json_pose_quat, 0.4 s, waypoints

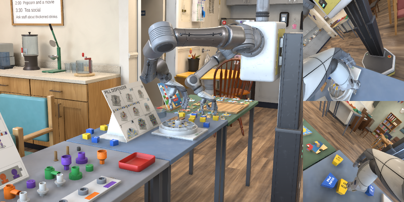R 412 -320 59, 0 0 -100, -98 -18 0, 36, tips 13 15 134, 16 87 135, 7 47 81, -11 44 71. L 406 200 201, 0 0 -100, 66 75 0, 53, tips 13 -16 134, 25 -86 136, 7 -86 136, -11 -86 131. Base. Camera -314 1921 600, 44 -88 -20, -89 -45 0
{"right": {"position": [0.412, -0.320, 0.059], "rotation": [0.003, 0.767, -0.642, 0.000], "gripper": 0.036, "thumb": [0.013, 0.015, 0.134], "index": [0.016, 0.087, 0.135], "middle": [0.007, 0.047, 0.081], "ring": [-0.011, 0.044, 0.071]}, "left": {"position": [0.406, 0.200, 0.201], "rotation": [0.001, 0.351, 0.936, 0.002], "gripper": 0.053, "thumb": [0.013, -0.016, 0.134], "index": [0.025, -0.086, 0.136], "middle": [0.007, -0.086, 0.136], "ring": [-0.011, -0.086, 0.131]}, "base": [0.000, 0.000, 0.000]}

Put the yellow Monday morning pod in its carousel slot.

{"right": {"position": [0.447, -0.316, 0.057], "rotation": [-0.001, 0.767, -0.641, 0.002], "index": [0.016, 0.086, 0.135]}, "left": {"gripper": 0.054, "middle": [0.007, -0.085, 0.136], "ring": [-0.011, -0.087, 0.131]}}
